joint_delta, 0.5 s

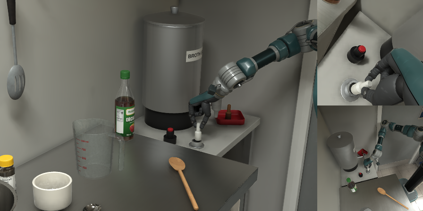R joints 77 63 -103 114 -146 57 -100, 525 -233 81, 0 0 -100, 99 -14 0, 2, tips 15 34 123, 16 56 125, 7 44 63, -10 41 57, -22 42 52. Torso joints 785. Base. Camera -52 1382 776, 39 -85 -35, -91 -42 3

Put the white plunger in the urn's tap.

R595625539532668487296498t503523491i504477489m500501500r500500500l500500500 B500500500
